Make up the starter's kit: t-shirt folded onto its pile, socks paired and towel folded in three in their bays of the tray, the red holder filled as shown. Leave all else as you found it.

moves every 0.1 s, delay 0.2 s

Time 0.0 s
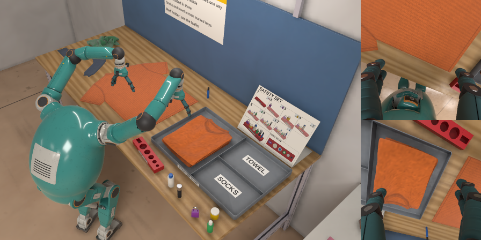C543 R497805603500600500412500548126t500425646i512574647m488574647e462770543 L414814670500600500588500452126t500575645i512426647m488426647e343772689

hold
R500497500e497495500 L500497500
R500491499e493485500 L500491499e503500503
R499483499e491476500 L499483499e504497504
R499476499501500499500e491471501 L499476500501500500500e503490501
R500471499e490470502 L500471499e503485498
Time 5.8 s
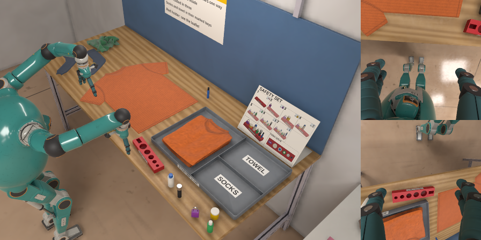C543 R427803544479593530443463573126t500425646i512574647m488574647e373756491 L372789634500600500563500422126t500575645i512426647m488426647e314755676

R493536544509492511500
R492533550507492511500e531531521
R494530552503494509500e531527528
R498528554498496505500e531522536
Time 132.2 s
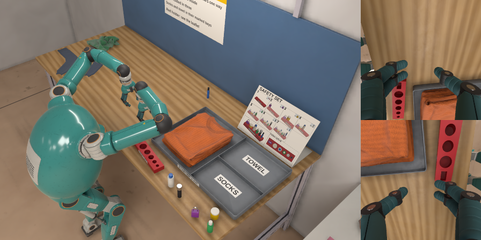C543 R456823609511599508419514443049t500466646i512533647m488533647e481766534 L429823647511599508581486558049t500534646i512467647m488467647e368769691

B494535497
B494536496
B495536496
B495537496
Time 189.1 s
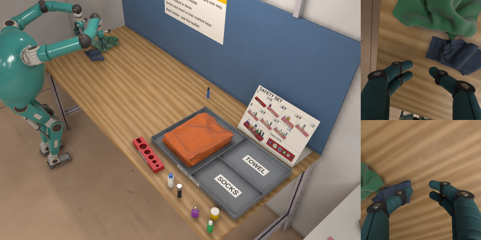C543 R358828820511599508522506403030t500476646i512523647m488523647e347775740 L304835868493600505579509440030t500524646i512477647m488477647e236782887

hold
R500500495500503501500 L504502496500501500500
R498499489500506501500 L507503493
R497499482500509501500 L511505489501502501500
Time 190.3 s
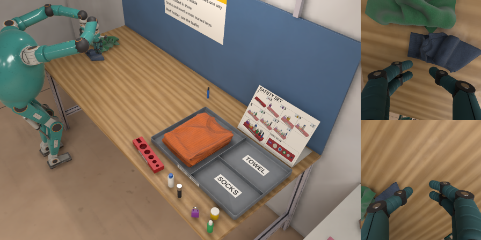C543 R354827799508600504483505402030t500476646i512523647m488523647e347773724 L316842854492599507572511432030t500524646i512477647m488477647e250785877

R496499474499514503500 L517508483500503500500
R497498474499514503500 L517508482500503500500
R497498474499514502500 L517508482501504500500
R496498473499514502500 L517508482501504500500
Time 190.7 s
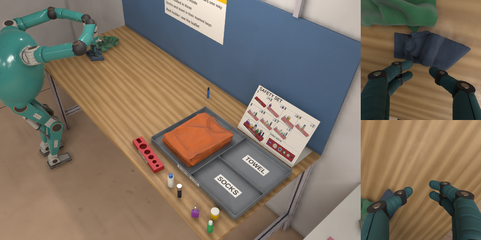C543 R353827788505600502462503407030t500476646i512523647m488523647e346772713 L324845847492599509568512428030t500524646i512477647m488477647e258787869

R496499474500514503500 L517507483501504501500
R497499476500514503500 L516507484501504501500
R497499478499512502500 L514507485500503500500
R497499483499509501500 L511505489500502500500
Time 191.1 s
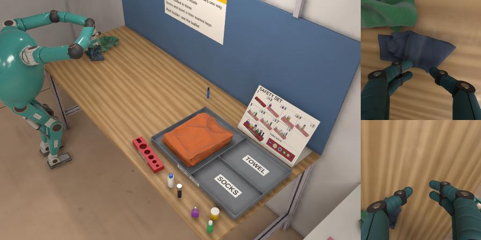C543 R351826776502600501443502418030t500476646i512523647m488523647e343771702 L331848839491599510564514424030t500524646i512477647m488477647e265789859

R499499489499506501500 L507503493500502500500
R500500495
L501501499
R500500500500500500500
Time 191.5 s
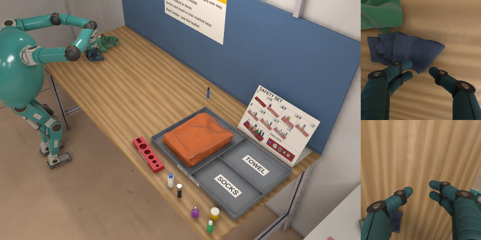C543 R350825769500600500433500426030t500476646i512523647m488523647e340771695 L335850834491599511561514422030t500524646i512477647m488477647e269790851

hold
hold
L501500500500503500500
L503502499500506500500
L504504498500509500500
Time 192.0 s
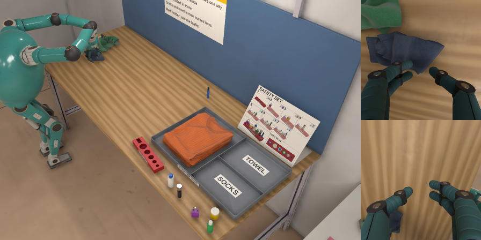C543 R350826769500600500433500426030t500476646i512523647m488523647e340771695 L336851834491599511560514422030t500524646i512477647m488477647e269790851

L504506497500511500500
L504509497500513500500
L503512498500514500500
L503514499500513500500
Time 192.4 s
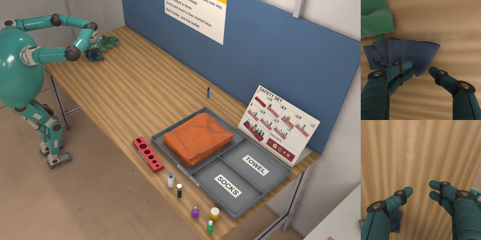C543 R350826769500600500433500426030t500476646i512523647m488523647e340771695 L337853833493599512548514414030t500524646i512477647m488477647e270791849

L503514499500512499500
L502515499500507500500
L501516500500502500500
L500514500
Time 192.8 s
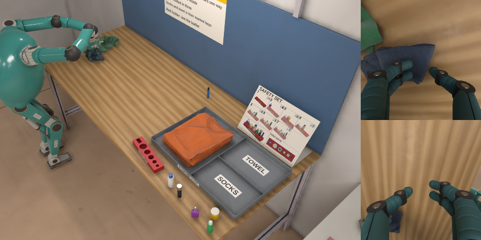C543 R350826769500600500433500426030t500476646i512523647m488523647e340771695 L339859833496599513531514406030t500524646i512477647m488477647e270794848

L500510500
L500506500
L500502500
hold
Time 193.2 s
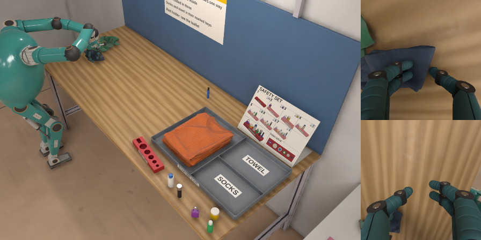C543 R350826769500600500433500426030t500476646i512523647m488523647e340771695 L339864833496599513531514406030t500524646i512477647m488477647e270797848

hold
L500502500
L500504500
hold
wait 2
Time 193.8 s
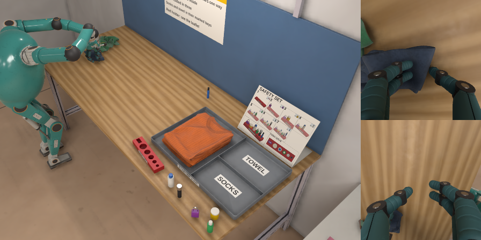C543 R350826769500600500433500426030t500476646i512523647m488523647e340771695 L339865833496599513531514406030t500524646i512477647m488477647e270798847

L500502500
L500504500i500500499
L500504500
hold
hold
